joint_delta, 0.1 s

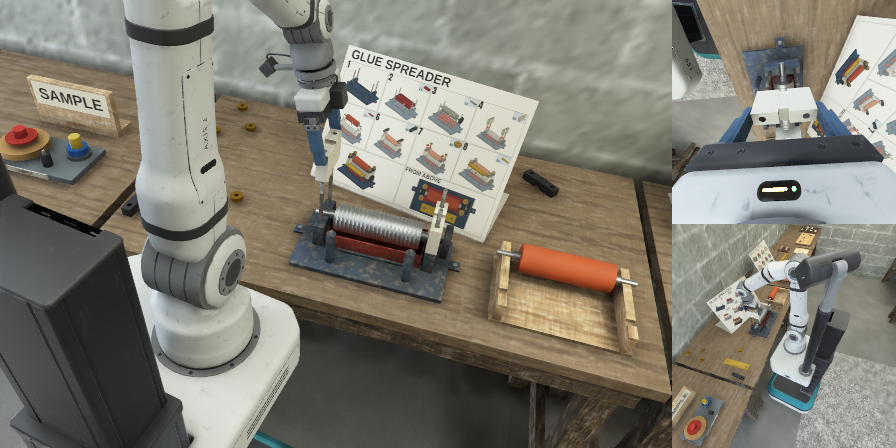R joints -2 -1 128 -15 52 93, 415 -34 226, 3 -20 -98, 99 14 0, 88. Torso joints 487. Base. Camera -356 -367 794, 69 27 -67, 42 -91 6

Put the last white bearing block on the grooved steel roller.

R498505505495495507488 B500500500
